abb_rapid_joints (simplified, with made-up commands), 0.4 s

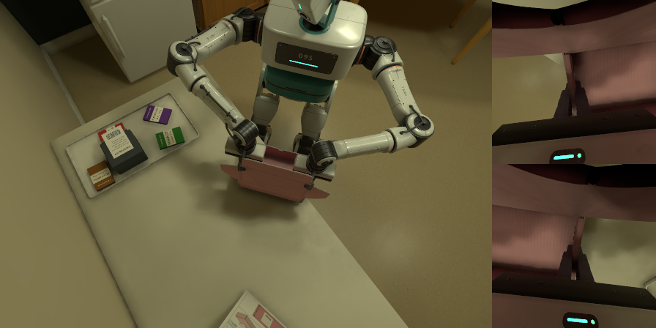R joints 107 27 -109 91 105 -79 61, 488 -114 798, 0 0 -100, -1 -100 0, 9. L joints 92 29 -88 91 -89 93 -118, 489 117 799, 0 0 -100, 0 -100 0, 9. Torso joints 208. Base. Camera 885 -13 1808, -37 -9 -92, -27 96 1
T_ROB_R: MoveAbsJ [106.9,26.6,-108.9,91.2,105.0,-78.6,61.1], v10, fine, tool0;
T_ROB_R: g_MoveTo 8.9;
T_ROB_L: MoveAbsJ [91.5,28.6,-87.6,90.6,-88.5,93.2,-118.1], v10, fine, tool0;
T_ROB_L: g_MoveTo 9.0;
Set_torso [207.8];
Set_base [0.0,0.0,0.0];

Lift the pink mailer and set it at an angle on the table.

T_ROB_R: MoveAbsJ [106.8,26.7,-109.0,91.8,104.1,-78.0,61.6], v10, fine, tool0;
T_ROB_R: g_MoveTo 0.0;
T_ROB_L: MoveAbsJ [91.1,28.8,-87.8,91.0,-89.1,92.5,-117.8], v20, fine, tool0;
T_ROB_L: g_MoveTo 0.0;
Set_base [0.1,0.0,0.0];
